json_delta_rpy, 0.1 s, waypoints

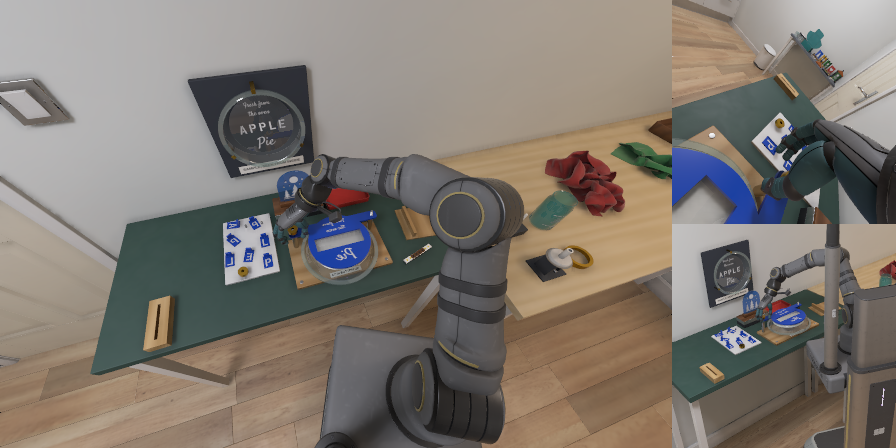R 367 330 900, 1 0 -100, -44 90 0, 34, tips 13 15 105, 20 62 105, 5 62 105. Base. Camera 12 169 1460, 59 8 -80, 13 -99 0

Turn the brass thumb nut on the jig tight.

{"arm": {"position": {"x": 34.9, "y": -13.7, "z": 0.5}, "rotation": {"roll": 0.0, "pitch": 0.2, "yaw": -0.2}, "grip": 0.39, "thumb": {"thumb_x": 0.0, "thumb_y": 2.0, "thumb_z": 0.0}, "index": {"index_x": 0.0, "index_y": 0.5, "index_z": 0.1}, "middle": {"middle_x": 0.2, "middle_y": -0.9, "middle_z": -0.4}}, "base": {"forward": -0.2, "left": 0.3, "turn_left": 0.0}}
